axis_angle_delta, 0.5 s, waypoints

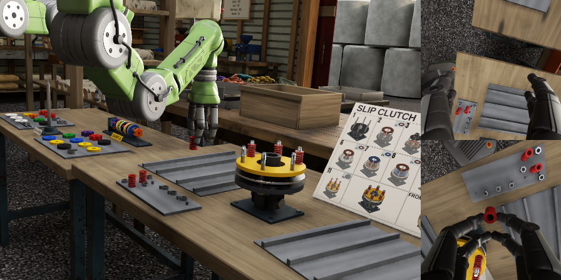R 505 -157 988, 0 0 -100, 62 78 0, 16, tips 18 -17 146, 18 15 146, -18 7 143, -18 -6 143. L 659 278 1034, 0 0 -100, 99 -13 0, 126, tips 19 74 147, 18 -74 147, -18 -74 146, -18 74 147. Base. Camera -482 -799 1250, 83 52 -22, 54 -84 6

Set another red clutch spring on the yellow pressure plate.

right position: 2.4 -11.3 4.0; rotation: -0.29 0.94 0.19 0.3; gripper: 0.1; thumb: 0.0 0.4 -0.2; index: 0.0 -0.6 -0.2; middle: 0.0 0.4 0.1; ring: 0.0 -0.4 0.1
left position: 0.0 0.0 0.0; rotation: 0.95 -0.31 -0.02 0.1; thumb: 0.0 -0.1 0.1; index: 0.0 0.1 0.0; middle: 0.0 0.0 0.0; ring: 0.0 0.1 -0.1
base: 0.0 0.0 0.0
